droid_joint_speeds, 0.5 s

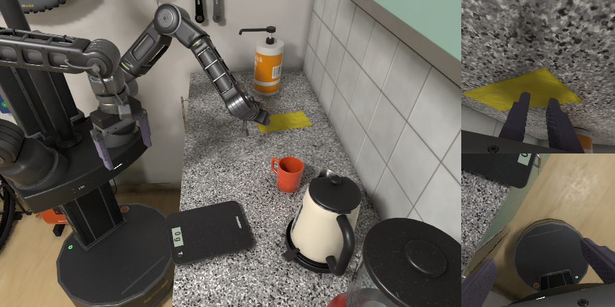R joints -44 16 -3 98 -14 80 45, 391 15 1110, 0 0 -100, 0 -100 0, 110. L joints 35 24 18 106 -85 72 127, 445 560 949, -11 73 -68, -99 -14 1, 24. Torso joints 552. Camera 1004 -268 1650, -50 56 -66, 75 66 0

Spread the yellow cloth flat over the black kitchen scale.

[0.00, 0.00, 0.00, 0.00, 0.00, 0.00, 0.00, 0.00, -0.01, 0.03, -0.01, -0.02, -0.01, 0.02, 0.03, 0.78, 0.000]
